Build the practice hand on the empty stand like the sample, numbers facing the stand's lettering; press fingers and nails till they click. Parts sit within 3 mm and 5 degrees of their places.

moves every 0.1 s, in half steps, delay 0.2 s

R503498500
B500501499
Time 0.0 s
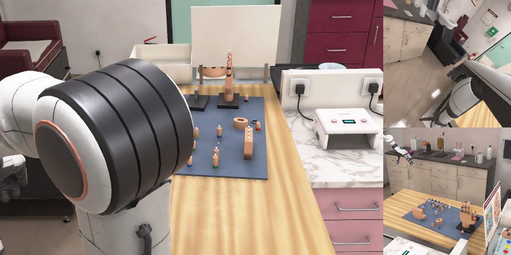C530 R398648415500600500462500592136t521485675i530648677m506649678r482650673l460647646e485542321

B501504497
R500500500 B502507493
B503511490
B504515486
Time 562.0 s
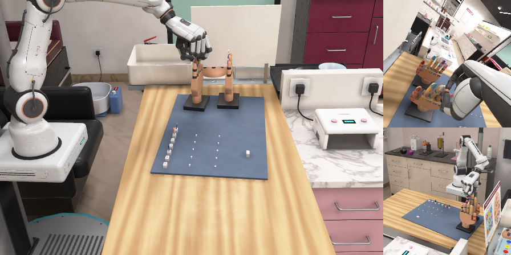C530 R503655645511599496593488466001t524548655i526580656m509563591r486559581l469559573e385573588

hold
R502516496
R502510496500500503500
R502504496501500504500
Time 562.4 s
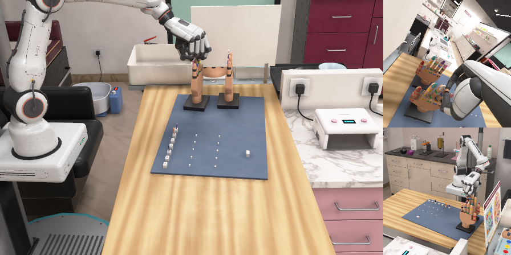C530 R503655645513599496593486466002t524548654i526580656m509564590r486560580l469559572e384573589

R500500494
R502496496499500501500
R500496497
R500496497500500500500
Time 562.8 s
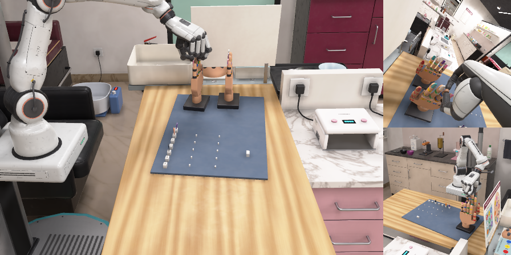C530 R503655645511599497593489465002t524548655i526580657m509564590r486560580l469559572e385573588

hold
hold
R497496497
Rt502515493i503487493
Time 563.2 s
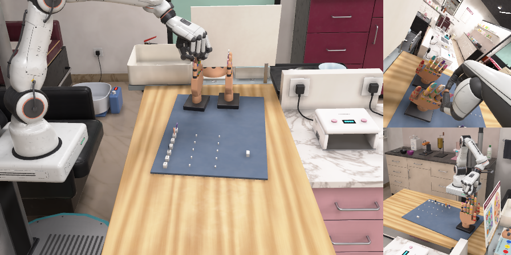C530 R503655645510599496593489466002t524548655i526579657m509564590r486560580l469559572e385574589

Rt501505498i501495498
Rt500499500i499500500
Rt500499500i499502500
Rt500498499i499503500
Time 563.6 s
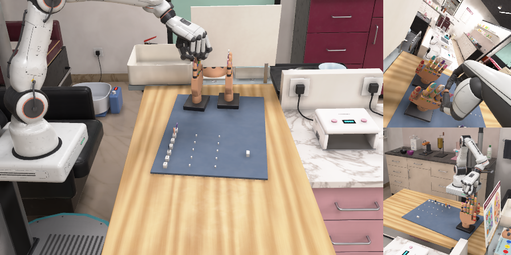C530 R503655644510599496593489466002t524548656i527579657m509564590r486560580l469559572e385573588

Rt500498500i500503500
Rt500495500i499507500m500499502r500499502l500499502
Rt500492500i499511500m500499508r500496504
Rm500497510r500498508l501497507
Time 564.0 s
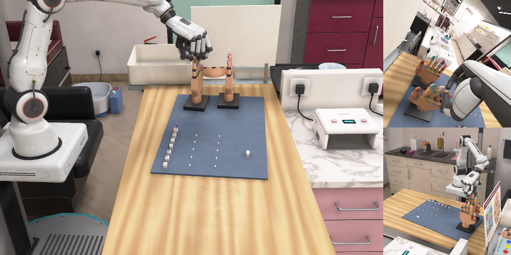C530 R503654644510599496593489466006t524546655i526582657m509564590r486560580l469559572e385573588

Rt500499499m500499510r500499506l501498505
R499498499m500500507r500500504l502497505
Rr500500503l501498504
Rm500500502r500500503
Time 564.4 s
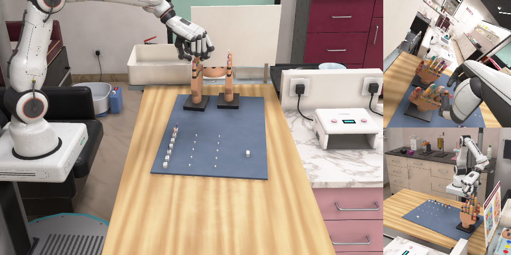C530 R503654644510599496593489466017t524539655i525593657m509561600r486557587l469556578e385573588

Rr500500503l500500502
R499496499m500500501r500500503l500501502
R499490499r500500503
R497480497l500501502
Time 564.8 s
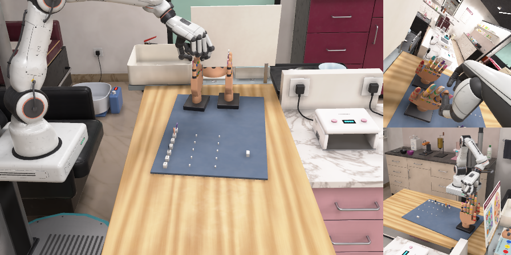C530 R503654644510599496593489466015t524540654i525593657m509562604r486557591l470554582e385573588

R497468497
R499460499
R499464499l501500500
R499476499
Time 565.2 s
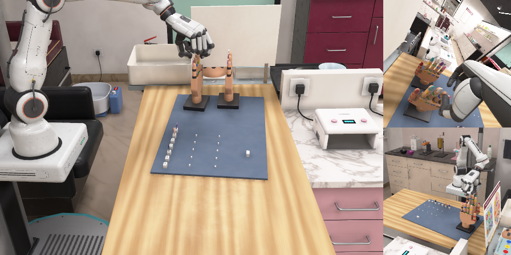C530 R503651644510599496593489466015t524540654i525593657m509562605r486557594l469555584e384573588

R499488499
hold
hold
hold
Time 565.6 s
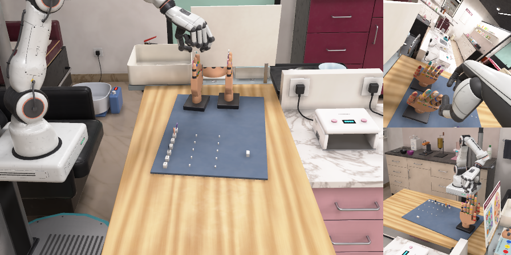C530 R504645644510599496593489466015t524540654i525593657m509562605r486557594l470555585e384573588

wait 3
R496498498499492501500t500497500i499502499
R494500500497484500500
R494502500497480500500t500498500
R494502500499480501500i500501500
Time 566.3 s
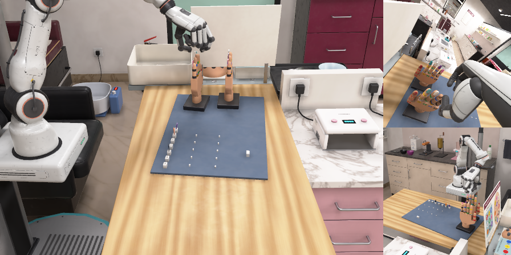C530 R503646645510599495595489470018t524539654i524594656m509562605r486557594l470555585e384573587

R494512500497478503500
R496520498496476501500
R499526499499484501500
R500526497
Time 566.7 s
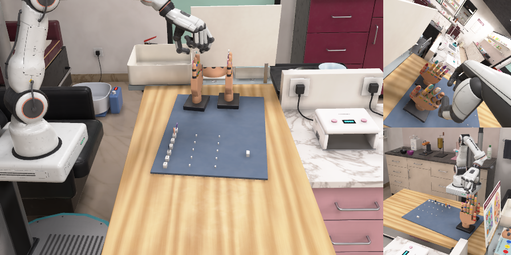C530 R502648645510599494598490486019t524538654i524595656m509562605r486557594l470555585e382572585

R499526496
R499522496
R499516496
R500512497
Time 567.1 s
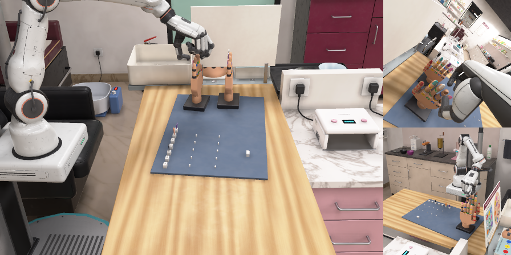C530 R503654645509599494599490491019t524538654i524595656m509562605r486557594l470555585e382572584

hold
R499502499
hold
hold
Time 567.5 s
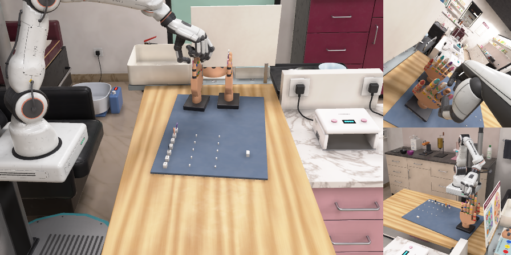C530 R503656645509599495599490490019t524538654i524595656m509562605r486557594l470555585e382572585

hold
Rt501506500i501495500
hold
Ri500495500
Ri500495500
Ri500495500
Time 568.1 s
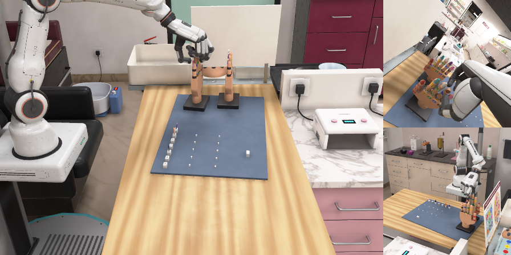C530 R503657645509599495599490490013t525542654i525592656m509562605r486557594l470555585e382572585

Rt500502500i501495500
Rt500503500i501495500
Rt500504500i501495500
Rt499504500i500495500
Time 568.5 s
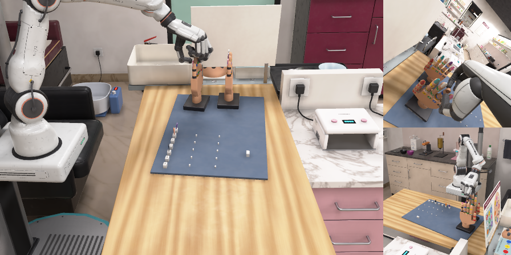C530 R503657645509599495599490490008t525544655i525586657m509562605r486557594l470555585e382572585

Rt500499500i499500500
Rt501505497i501494496m500500498r500500498l500500499
Rt502512494i503488493m500499495r500500496l500500496
Rt502518492i504483491r500500496l501500496
Ri503485492m500500495r500500496l501501496
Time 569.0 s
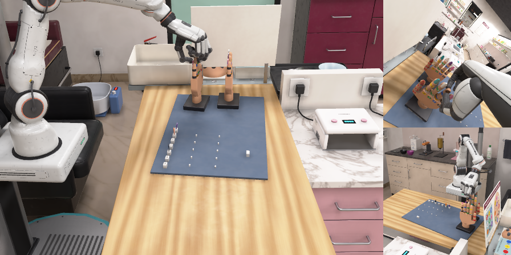C530 R503657645509599495599490490003t525547654i526582656m509562605r486557594l470555584e382572585

Rt501518492i501483491m500500495r500500496l501501496
Rm500500496r500500496
Rt503517492m500500496r500501496l500501497
Rm500500496r500501496l500501497
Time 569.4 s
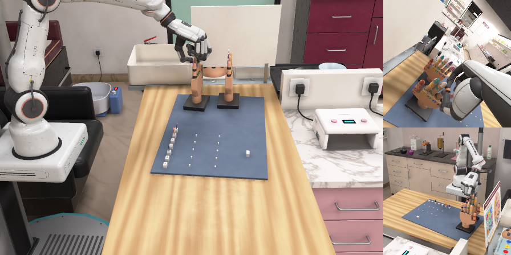C530 R503657645509599495599490490001t524549654i527581656m509561597r486557588l470556579e382572585

Rt503518492m500500496r499501496l500501497
Rm500501497r499501497l500501497
hold
R497500497m500502498r500502498l500501498
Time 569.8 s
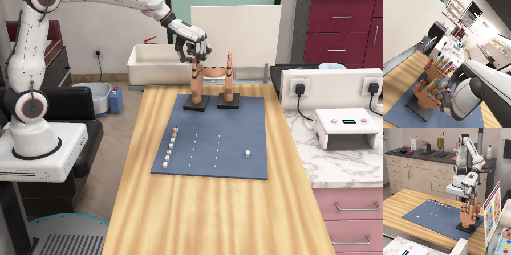C530 R503657645509599495599490490001t524549654i526580656m509561592r486558583l470558575e382572585

R499502496500504500500
R500504497501508501500
R500506500501510504500r499502499
R500508497503514506500
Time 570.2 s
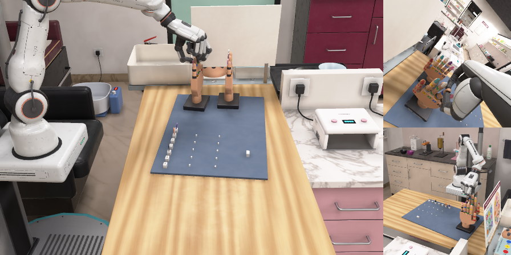C530 R503657644509599495599490488002t524549654i526580656m509564589r486559580l469559572e383572585

R500508497503516506500
R500508497501516507500
R499510499501514507500
R499510499501512507500
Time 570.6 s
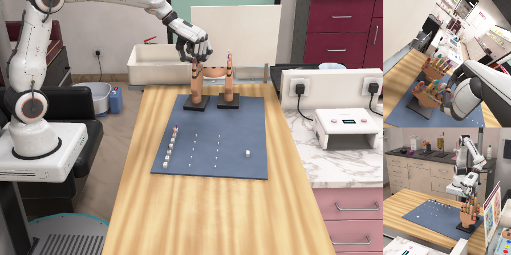C530 R503657645505600496597494478002t524549654i526580656m509564589r485561579l469559572e385573587

R497510497501510504500
R497510497500506503500
hold
hold
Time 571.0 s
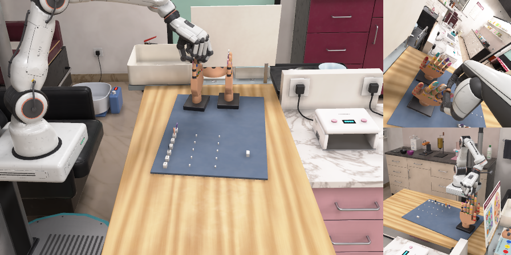C530 R503657645501600497595498470002t523549654i526580656m509564589r485561579l469559572e387574589

R499514499
R499518499500500503500
R497522497
R497524497
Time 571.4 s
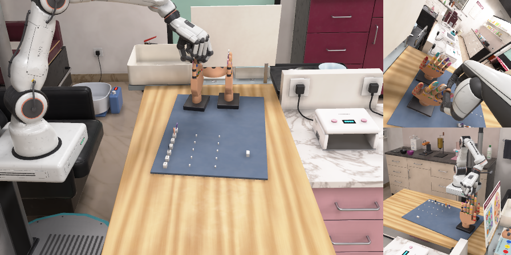C530 R503657645501600497595498470002t524549654i526581656m509564589r485561579l469559572e388575589

hold
hold
R497514497
R497508497
R497504497
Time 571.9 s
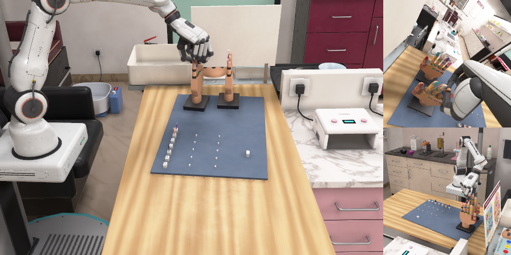C530 R503658645500600497595499470002t524548653i526581656m509564589r485561579l469559572e388575589

R496500498
R497498497
R499498499
R499498499
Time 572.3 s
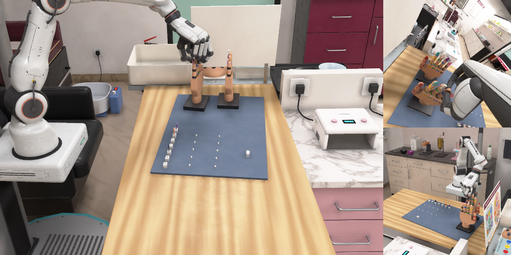C530 R503657644499600497595500470002t524549654i526580656m509564589r485561579l469559572e388575589

hold
hold
hold
hold
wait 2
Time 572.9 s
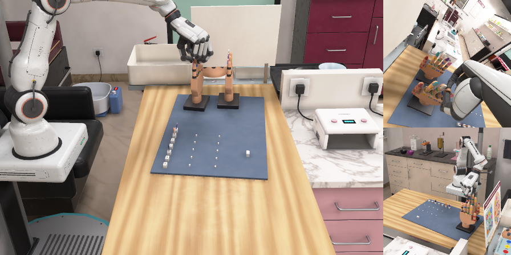C530 R503657644499600497595500470002t524549654i526581656m509564589r485561579l469559572e388575589

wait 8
Rt501510496i502490495
R499498499t500501500i500499500
Rt500499500i500501500
Rt500498500i500501500
Rt501498499i500502499
Rt500498500i499502500
Rt500492501i498510500m500499505r500499502l500499502
Rt500490501i499512500m500499508r500497509l501497507
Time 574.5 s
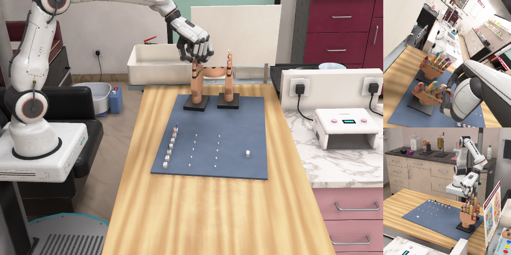C530 R503657645499600497595500470006t524546654i526583656m509564589r485561579l469559572e388575589

Rt500494500i499509500m500500508r500499507l501498505
Rm499500509r500499504l501498508
Rm499499507r500500503
Rm500499505l501499505
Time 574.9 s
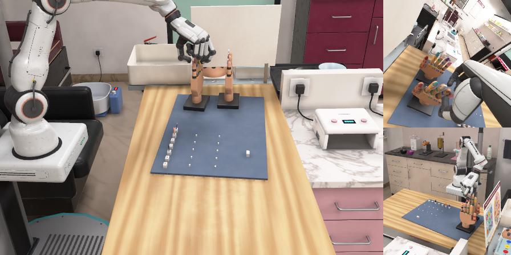C530 R503657645499600497595500470020t524537655i524595657m509563598r486559587l469557578e388575589

Rr500500503
R497496497m500500502r500500503l501500502
R497492497r500500503
R499488499r500499502
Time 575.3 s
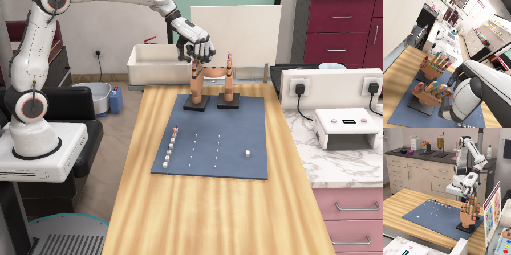C530 R503657645499600497595500470020t524537654i524595657m509562604r486558591l470555584e388575589

R499478499r500499502
R497464497
R499458499499500499500
R497466500494498500500
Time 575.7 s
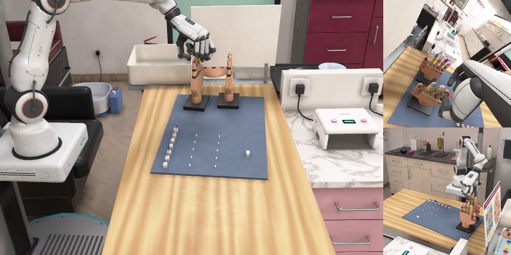C530 R503654644499600497595500470020t524537654i524595657m509562606r486557593l470555585e388575589

R496476501490498498500
R494480503483498496500
R493482504479498495500
R493486501479498495500
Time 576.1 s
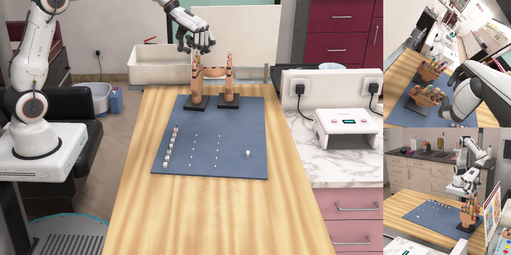C530 R503647644501600491596497471020t524537654i524595657m509562606r486557594l470555585e388575590

R493490501485498495500
R494494500490498498500
R496496498494500500500
R499498499497500500500
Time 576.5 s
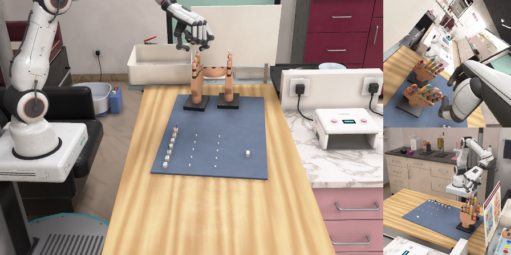C530 R502644645505597478596490474020t524537654i524595657m509562606r486557594l470555585e388576593

hold
hold
R497498497
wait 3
R484498482500510500500t501505500i501495500
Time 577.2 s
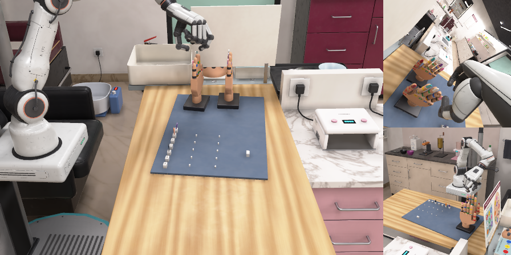C530 R502644645505597476596489474020t524537654i524595657m509562606r486557594l470555585e388576594

R471500464500518500500
R465500458500522500500i500495500
R467500457500524500500t500502500i500497500
R467502457500528500500
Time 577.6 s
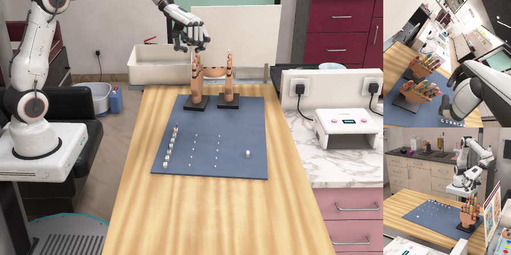C530 R498644640503597476593489466013t524542654i525591657m509562606r486557594l470555585e387575592

R469504453499530501500t500502500
R470510449499532501500t500500499i500497499m500500499
R470518443499536501500t500503498i501494497m500500497r500500497l500501497
R472524442499540501500t499500500i500499499m500501500r500499500l500501500
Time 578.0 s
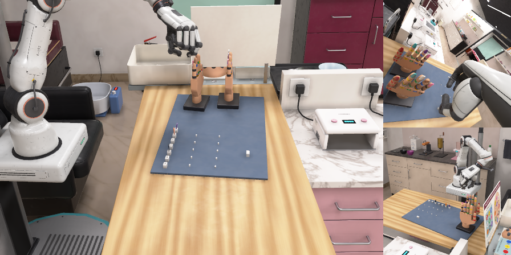C530 R491645631498597477584489447010t525544654i525589657m509561605r486557594l470555585e384574590

R472530442497544503500t500501501i500502501r500500501l500500501
R475536439497546503500m500500502
R475540439499548501500m500500501
R476542441499552501500
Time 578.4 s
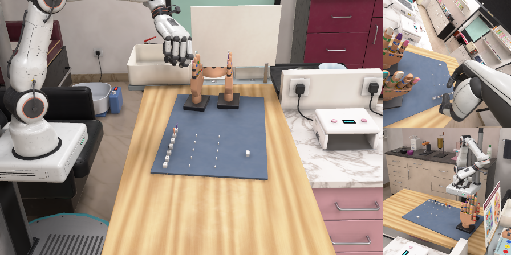C530 R484651619491597478564489424009t524545654i525588656m509562605r486557594l470556585e385574589

R479542446500554503500
R483542451498556504500
R484544452497560503500
R485544457499562501500
